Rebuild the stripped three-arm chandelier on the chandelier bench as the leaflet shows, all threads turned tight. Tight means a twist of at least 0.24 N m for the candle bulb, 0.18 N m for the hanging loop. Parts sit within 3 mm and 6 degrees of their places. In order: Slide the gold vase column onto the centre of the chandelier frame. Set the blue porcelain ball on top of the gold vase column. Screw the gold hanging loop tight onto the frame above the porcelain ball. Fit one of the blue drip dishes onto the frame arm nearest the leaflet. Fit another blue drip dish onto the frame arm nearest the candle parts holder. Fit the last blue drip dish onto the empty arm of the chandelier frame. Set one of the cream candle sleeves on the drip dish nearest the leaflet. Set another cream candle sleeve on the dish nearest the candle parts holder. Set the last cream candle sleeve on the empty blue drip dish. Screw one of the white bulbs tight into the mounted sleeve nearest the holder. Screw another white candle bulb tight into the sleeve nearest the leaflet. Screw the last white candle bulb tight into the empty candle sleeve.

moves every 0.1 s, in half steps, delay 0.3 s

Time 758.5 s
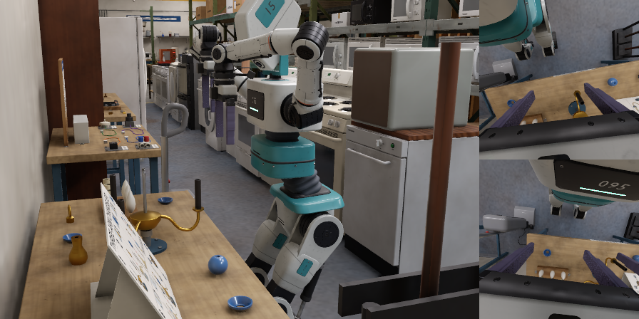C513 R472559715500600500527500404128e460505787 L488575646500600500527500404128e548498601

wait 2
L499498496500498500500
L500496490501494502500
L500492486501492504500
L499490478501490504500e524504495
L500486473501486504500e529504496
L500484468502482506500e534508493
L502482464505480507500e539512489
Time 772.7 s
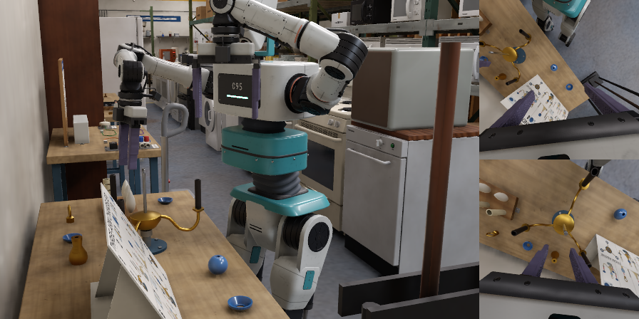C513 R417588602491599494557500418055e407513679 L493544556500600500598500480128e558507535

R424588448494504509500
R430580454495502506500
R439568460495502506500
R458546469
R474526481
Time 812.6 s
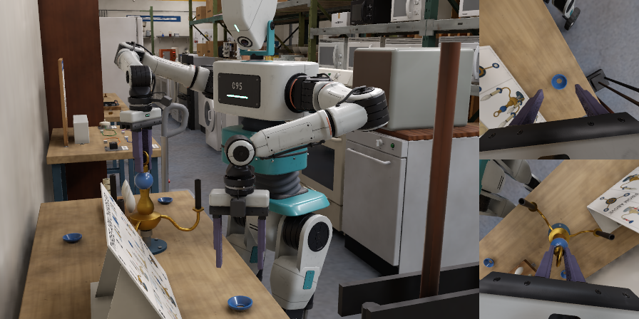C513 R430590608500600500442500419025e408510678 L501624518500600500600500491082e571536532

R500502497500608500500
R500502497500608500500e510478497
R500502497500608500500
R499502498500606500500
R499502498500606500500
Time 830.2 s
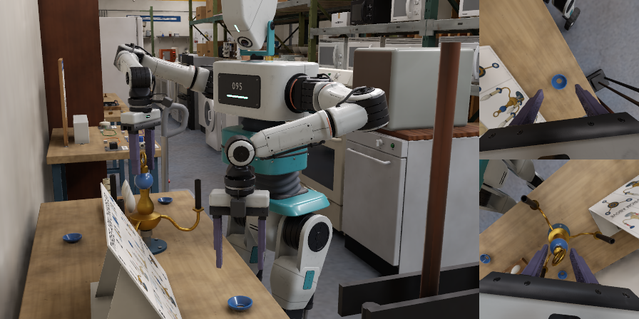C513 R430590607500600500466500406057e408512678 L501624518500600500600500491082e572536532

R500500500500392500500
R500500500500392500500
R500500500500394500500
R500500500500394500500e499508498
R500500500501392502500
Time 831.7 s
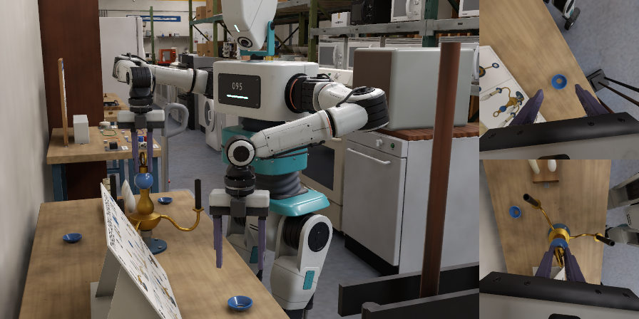C513 R430590608500600500599500511025e406520678 L501624518500600500600500491082e572536532

R500500500500602500500
R500500500500604500500
R500500500500604500500e504484499
R500500500500604500500
R500500500500604500500
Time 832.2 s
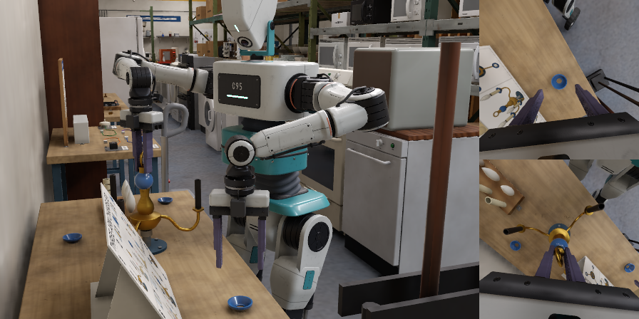C513 R430590608500600500576500435025e406518678 L501624518500600500600500491082e572536532

R500500500500604500500
R500500500500604500500e506482501
R500500500500604500500
R499500498500602500500
R499500498500602500500
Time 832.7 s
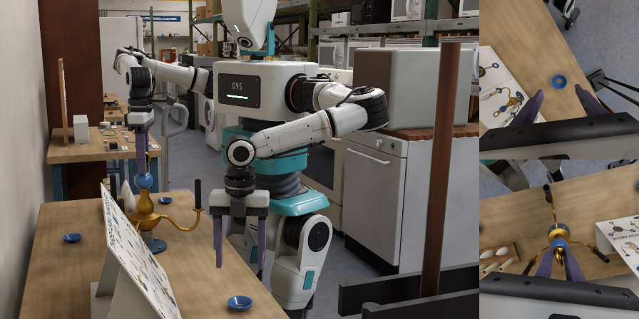C513 R430590608500600500486500401025e407514678 L501624518500600500600500491082e572536532

R499500498500604500500e507480500
R499500498500604500500
R499500498500604500500
R499500498500604500500
R499500498500598500500e509478499
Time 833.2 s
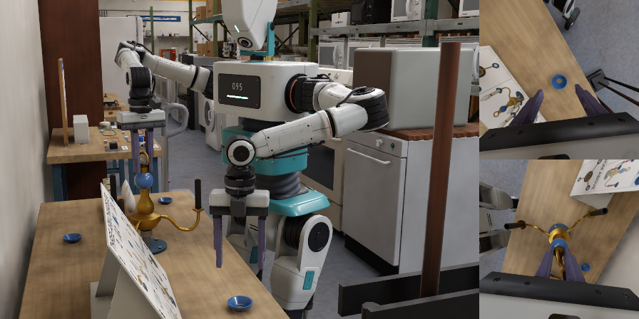C513 R430591608500600500410500457025e409509678 L501624518500600500600500491082e572536532

R499500498500562500500
hold
hold
hold
R500500500500504500531
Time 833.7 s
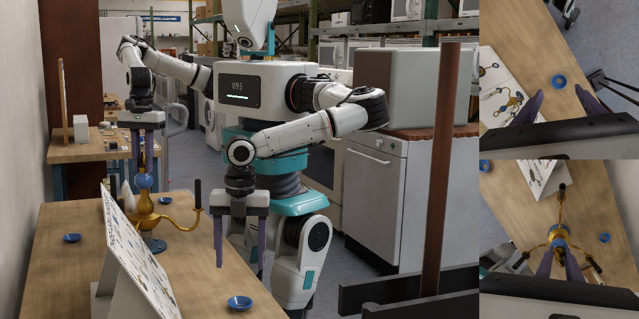C513 R430591608500600500405500530026e411505678 L501624518500600500600500491082e572536532

hold
hold
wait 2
R500500500
hold
hold
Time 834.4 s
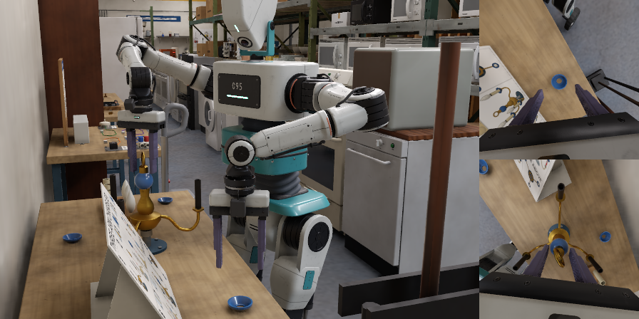C513 R430591608500600500405500532057e411505678 L501624518500600500600500491082e572536532

R500474500 L500518500
R500446500 L499538498
R498416501 L500556500
R497400502500498500525 L498560501
R485410503500492500500 L500548500
R470436506502486499500 L500530500
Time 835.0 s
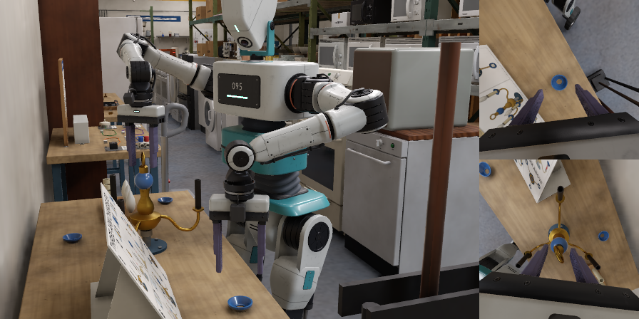C513 R430585607500600500405500532057e411502679 L501628518500600500600500491082e571537531

R445476512502476499500 L500514500
R421514517500468500500
R406542520500462500500e477534523
R399556520501458502500
R396560520501456502500
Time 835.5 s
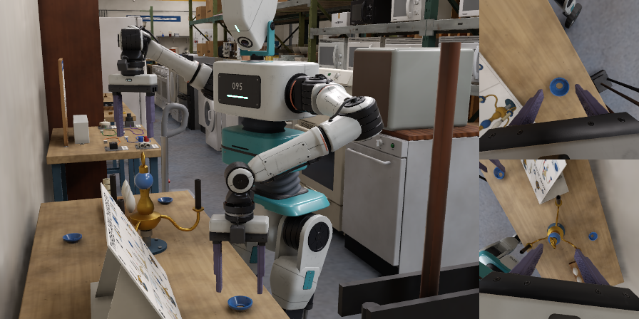C513 R423565609500600500402500521082e412498684 L501639518500600500600500491082e568541531

R395560521500456500500
R396562523498456501500
R399564520500456503500
R410574518500460503500
R423588516498466501500
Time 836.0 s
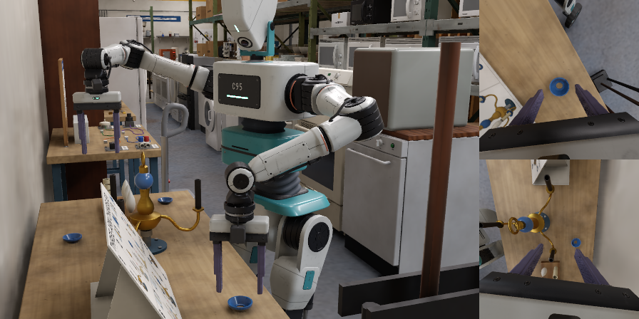C513 R395579615501600500402501482082e406510689 L501639518500600500600500491082e568541531

R442604512498476501500
R465610506500484503500e494550482
R483604500e498542484
R496590498
R502564499
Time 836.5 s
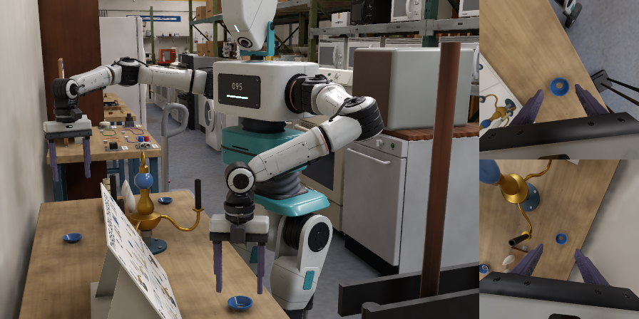C513 R372602620501600500413501450082e403525688 L501639518500600500600500491082e568541531

R499536498
R500516497
hold
hold
hold
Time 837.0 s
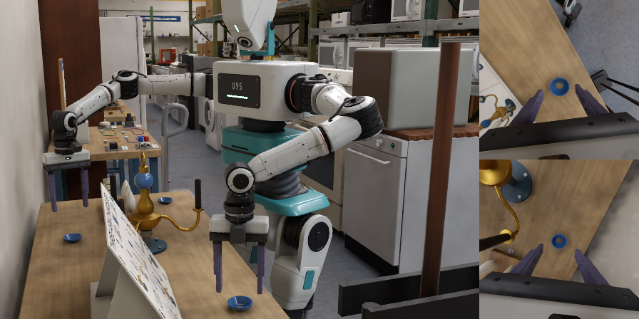C513 R370623621500600500415500447082e403534685 L501639518500600500600500491082e568541531

hold
L500524500
L501548502
L501548502
L500534500
L500518500
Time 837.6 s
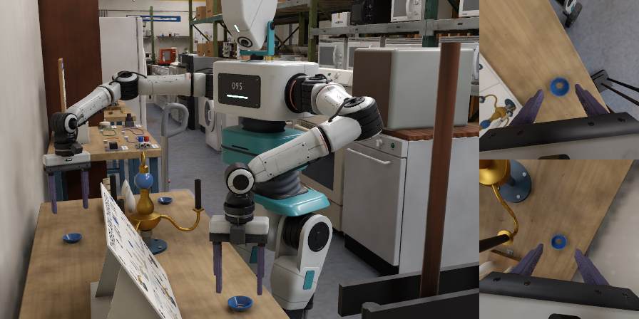C513 R370624620500600500415500447082e403534685 L501641518500600500600500491082e567541531

hold
L500500500
hold
L500500500501500502469
hold
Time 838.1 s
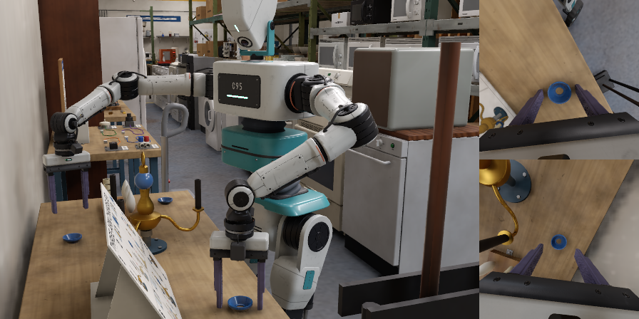C513 R370624620500600500415500447082e403534685 L501649518500600500600500491082e565545531

hold
hold
hold
hold
L500496500
L500472500
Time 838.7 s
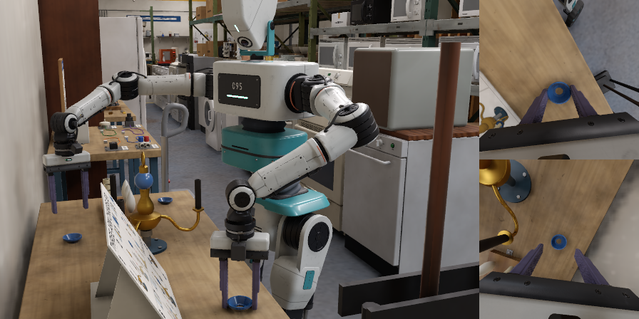C513 R370624620500600500415500447082e403534685 L501649518500600500600500491057e565545531

L495442503
L476414515
L455400530e484462494
L431410544
R498500501 L412430555
L400444563
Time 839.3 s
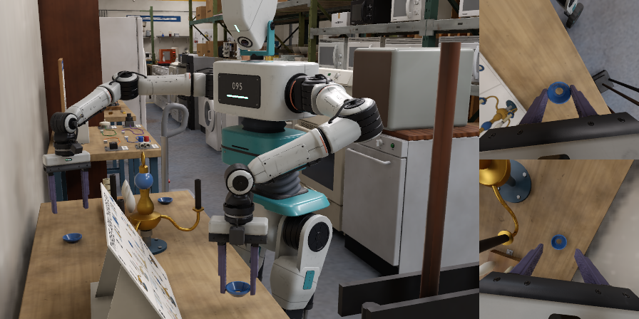C513 R370624620500600500415500447082e403534685 L499637519499600500600501491057e568541531

L396446564500500500500
L399448565
L399448565
L398448563
L399448565
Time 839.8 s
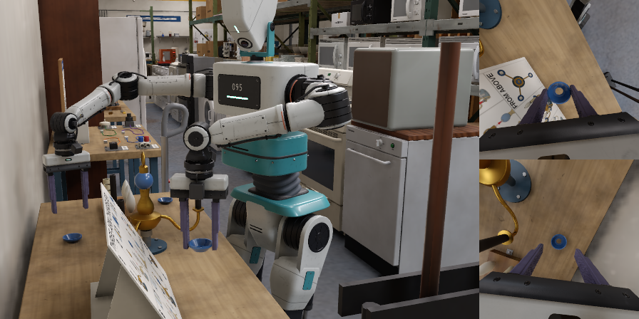C513 R370624620500600500415500447082e403535685 L474617535500600500600500491057e548534530

L399448565e399474545
L398448563e403470554
L402450562e406480562
L407454559e415484567
L423470547
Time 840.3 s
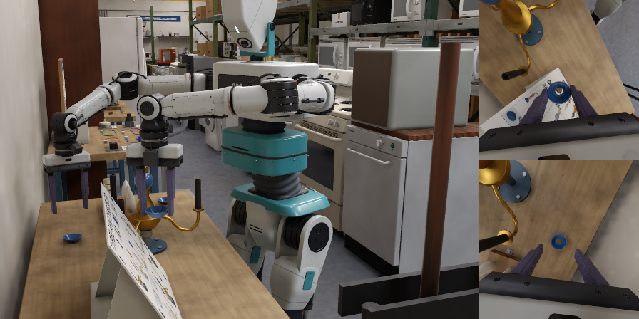C513 R370624620500600500415500447082e403534685 L446602553500600500600500491057e520528539

L444490535
L468512518
L487524506
L496518501
hold
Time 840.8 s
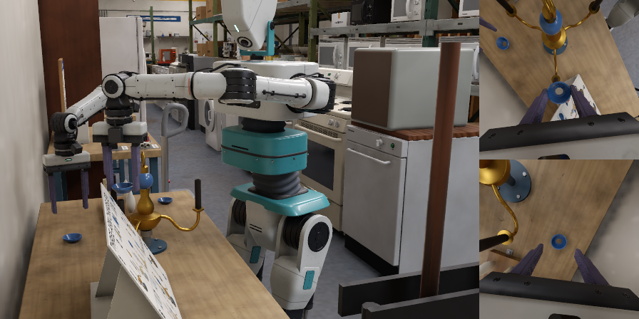C513 R370624620500600500415500447082e403534685 L424593567500600500600500491057e498525557

hold
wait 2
L501502502
L501506502
L503510500
L502510499
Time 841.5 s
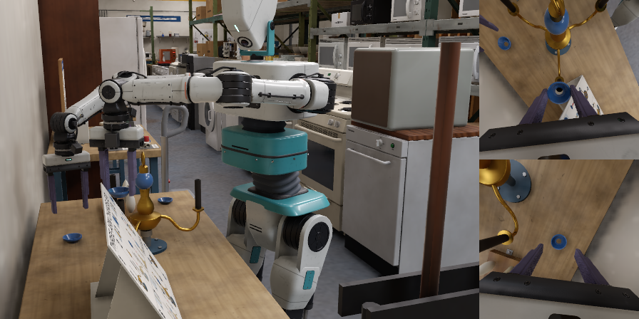C513 R370624620500600500415500447082e403534685 L422596568500600500600500491057e496527558

L500510500
L500510500
L500510500
L500510500
L500508500
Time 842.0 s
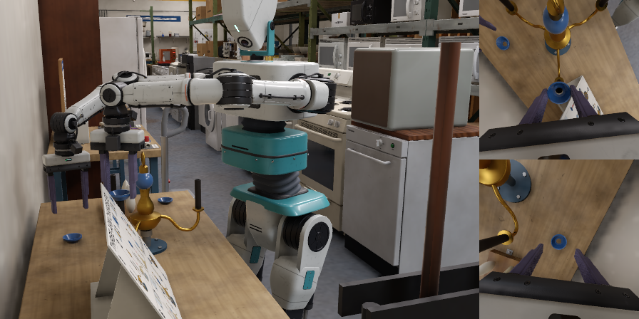C513 R370624620500600500415500447082e403534685 L422598568500600500600500491057e497528557

hold
hold
hold
L500516500
L500538500
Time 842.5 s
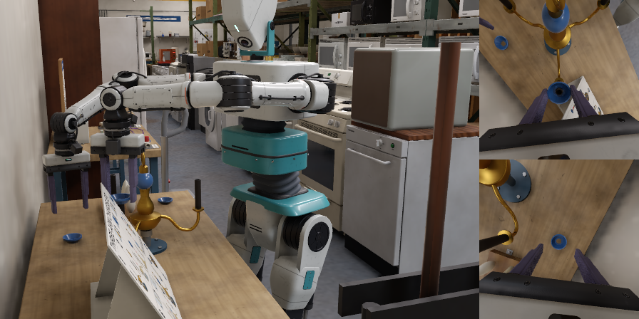C513 R370624620500600500415500447082e403534685 L422601569500600500600500491057e497529557

L500556500
L500566500
L500564500
L500554500
L498538501
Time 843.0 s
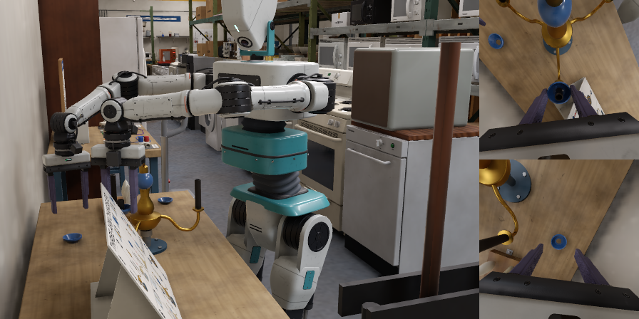C513 R370624620500600500415500447082e403534685 L422610569500600500600500491057e496533557

L498522501
L500510500
L502502499500500500521
hold
hold
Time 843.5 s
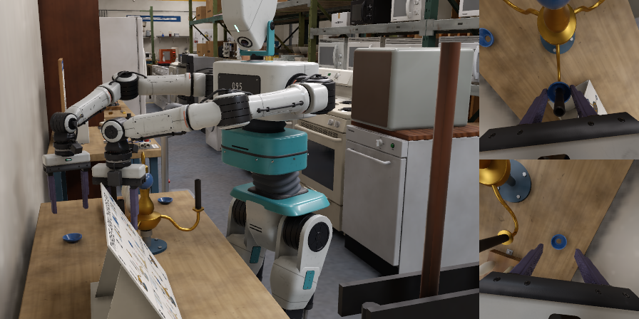C513 R370624620500600500415500447082e403534685 L422621569500600500600500491057e495540559

hold
hold
hold
R500520500 L500476500
R500540500 L500446500
R500554500 L506414498
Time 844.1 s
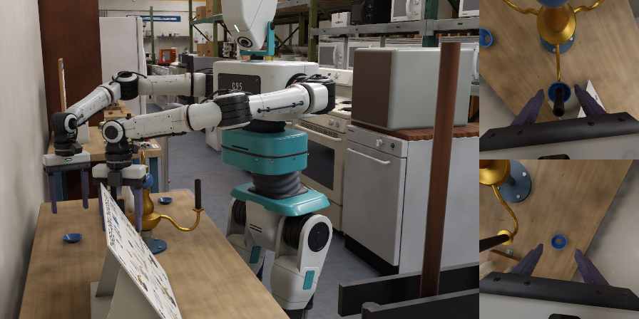C513 R370624620500600500415500447082e403534685 L422621568500600500600500491078e496540558

R500558500 L518394497
R500546500 L540394491
R500528500 L566406485
R502512499 L588426479
R502504499 L605446475
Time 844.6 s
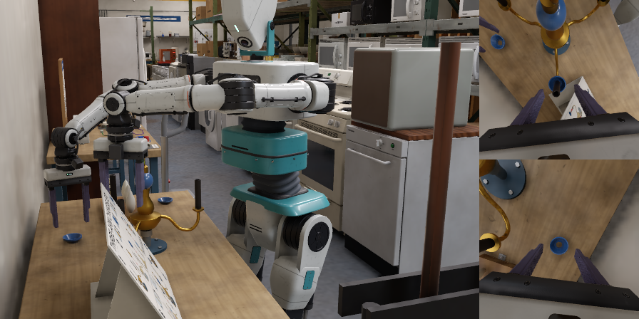C513 R370636620500600500415500447082e403540682 L425601568499600500600501491078e498530555

L614460473
L616464474e602478454
L616466474
L616468474
L616468474
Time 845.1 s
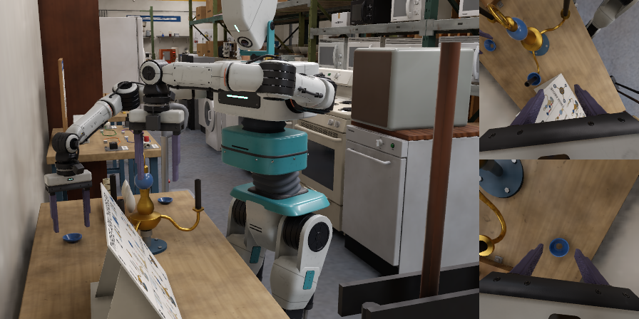C513 R370639620500600500415500447082e404543681 L452583561499600500600501491078e521520540

L614468473
L603470476
L587476480
L561484486
L537490491
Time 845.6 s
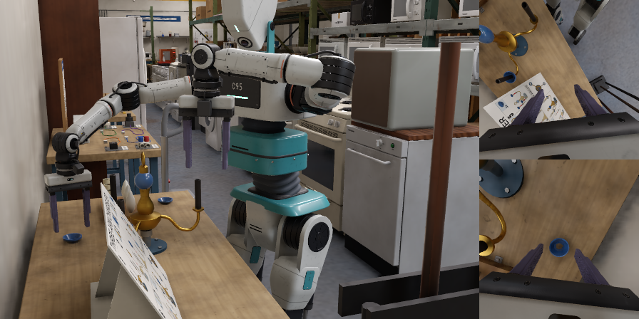C513 R370639620500600500415500447082e404543682 L483574554498600500600502491078e552518532

L517496496e514496502
Le501492502
hold
hold
hold
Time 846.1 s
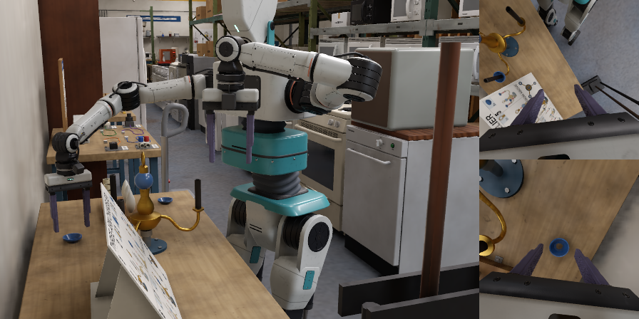C513 R370639620500600500415500447082e404543682 L495570551499600500600501491078e566519532

R498524501
R497546500
R497546500 L500500500
R497534500
R498518501
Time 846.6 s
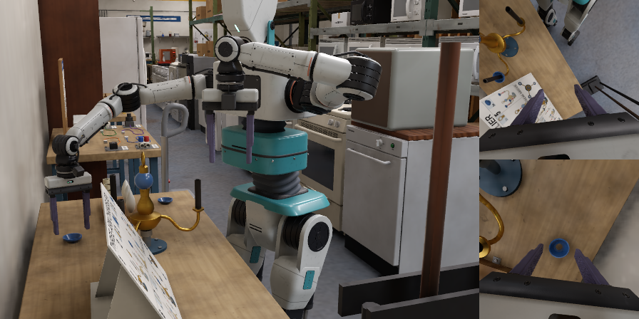C513 R370643621500600500415500447082e404544681 L495570551500600500600500491078e566518532

R500506500500498500500
hold
R500500500
R500500500500500500469
hold
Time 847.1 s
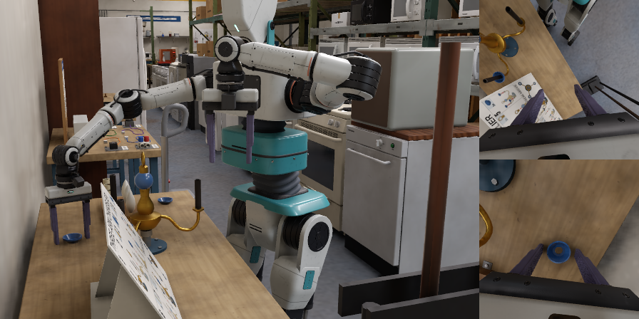C513 R370649620500600500416500446082e406549678 L495570551500600500600500491078e566518532

hold
hold
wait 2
R500494500
R500474500
R498448501
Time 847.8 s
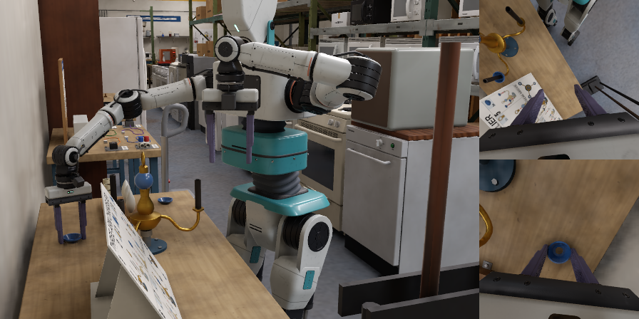C513 R370649620500600500416500446057e406549678 L495570551500600500600500491078e566518532

R500418503
R500394500
R503382500
R507382503e496434522
R519386509e498434528
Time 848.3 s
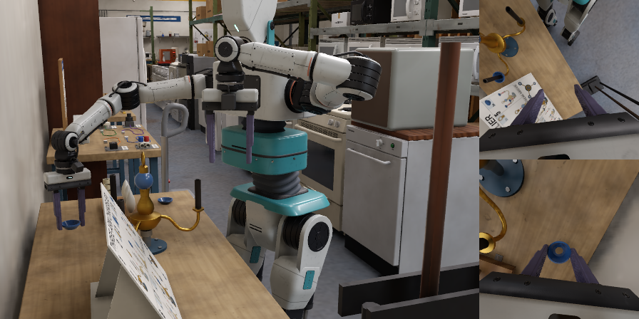C513 R370635621499600500416499446057e404542682 L495570551500600500600500491078e566518532

R536392516e501438539
R560406529
R578426538
R591446541
R591466541
